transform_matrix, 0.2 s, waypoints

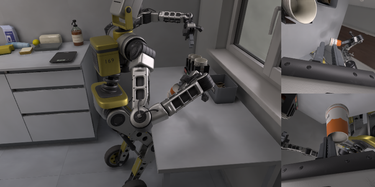R 228 -275 941, 8 87 -48, -78 -24 -57, 2. L 485 12 1019, -33 -72 -61, -23 -56 79, 21. Base. Camera -296 -1024 1431, 33 79 -51, 92 -40 -4
right matrix: 0.617 -0.783 0.080 0.228 -0.420 -0.241 0.875 -0.275 -0.666 -0.573 -0.478 0.941; gripper: 0.002
left matrix: 0.915 -0.232 -0.331 0.485 -0.404 -0.561 -0.722 0.012 -0.018 0.794 -0.607 1.019; gripper: 0.021
base: 0.000 0.000 0.000

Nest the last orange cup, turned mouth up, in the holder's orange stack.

right matrix: 0.798 -0.600 0.056 0.266 -0.172 -0.138 0.975 -0.246 -0.578 -0.788 -0.214 0.959; gripper: 0.000
left matrix: 0.907 -0.179 -0.383 0.463 -0.422 -0.394 -0.817 0.005 -0.005 0.902 -0.432 1.031
